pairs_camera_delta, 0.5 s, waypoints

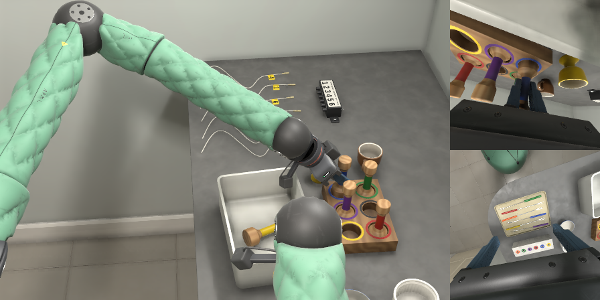R 108 259 956, 1 75 67, -2 -67 75, 110. L 272 63 1493, 64 43 63, -28 -63 72, 17. Camera 1131, -1 -74 -67

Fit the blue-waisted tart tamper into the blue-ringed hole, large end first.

R: position x=-1 y=+0 z=+0 | L: position x=+0 y=+16 z=+15 rotation rx=-0.4 ry=+0.4 rz=+0.1 grip=-17
